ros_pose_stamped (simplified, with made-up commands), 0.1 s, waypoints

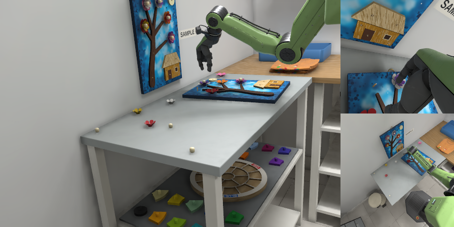R 562 -365 116, -4 2 -100, 71 -70 -4, 30, tips 15 15 125, 15 77 126, 6 43 74, -10 40 65. Base. Camera 140 902 379, 41 -86 -32, -91 -40 -10
pose: {position: {x: 0.5615, y: -0.3646, z: 0.1163}, orientation: {x: -0.922, y: -0.386, z: 0.015, w: 0.018}}
gripper: {position: 0.0300}
thumb: {thumb_x: 0.0147, thumb_y: 0.0151, thumb_z: 0.1245}
index: {index_x: 0.0147, index_y: 0.0767, index_z: 0.1257}
middle: {middle_x: 0.0065, middle_y: 0.0434, middle_z: 0.0738}
ring: {ring_x: -0.0100, ring_y: 0.0402, ring_z: 0.0655}
base: {forward: 0.0000, left: 0.0000, turn_left: 0.000}

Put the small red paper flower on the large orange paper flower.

pose: {position: {x: 0.5719, y: -0.3189, z: 0.0968}, orientation: {x: -0.879, y: -0.477, z: 0.012, w: 0.012}}
gripper: {position: 0.0296}
thumb: {thumb_x: 0.0149, thumb_y: 0.0146, thumb_z: 0.1246}
index: {index_x: 0.0147, index_y: 0.0781, index_z: 0.1249}
middle: {middle_x: 0.0065, middle_y: 0.0435, middle_z: 0.0730}
ring: {ring_x: -0.0100, ring_y: 0.0402, ring_z: 0.0668}
